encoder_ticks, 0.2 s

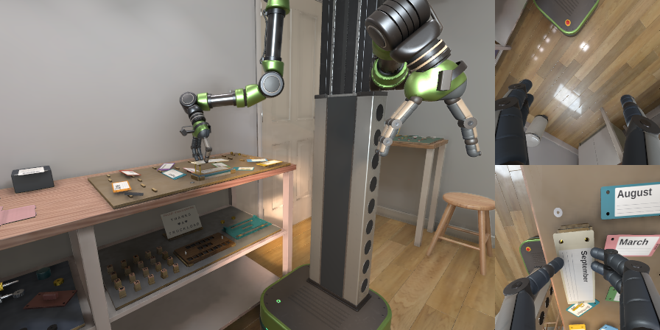R joints 40 -3 89 32 -111 55, 352 -379 96, 0 0 -100, 0 -100 0, 39, tips 0 -29 145, 12 27 146, -12 27 147. L joints 22 -12 116 -42 -110 -89, 322 391 214, 0 0 -100, -58 82 0, 126, tips 0 75 145, 12 -74 147, -12 -74 147. Torso joints 839. Base. Camera 872 527 295, -63 -74 -22, -76 65 -3
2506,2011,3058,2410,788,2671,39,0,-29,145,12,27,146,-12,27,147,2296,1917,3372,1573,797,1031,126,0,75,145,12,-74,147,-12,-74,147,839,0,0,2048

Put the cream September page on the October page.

2509,2006,3062,2409,790,2665,24,0,-17,142,12,18,144,-12,18,145,2296,1917,3372,1573,798,1031,126,0,75,145,12,-74,147,-12,-74,147,839,0,0,2048
